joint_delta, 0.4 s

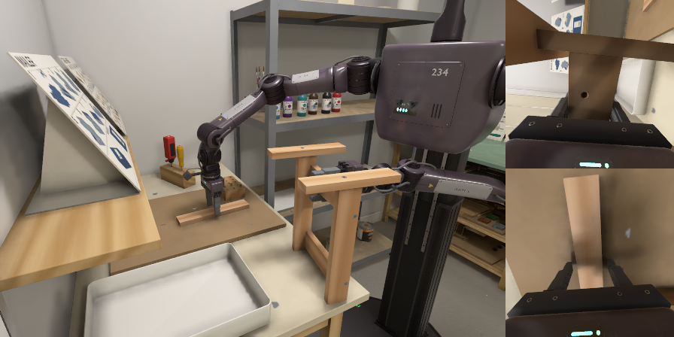R joints 76 58 -110 56 -60 11 101, 490 -520 49, -1 0 -100, -15 -99 0, 66. L joints -21 5 -54 115 28 -1 74, 412 -106 260, 92 -40 0, 0 -1 -100, 59. Torso joints 819. Base. Camera 962 335 574, -57 -74 -36, -79 61 -1

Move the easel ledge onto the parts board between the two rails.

R475484501474521507498500 L501499500500500500500490 B500500500
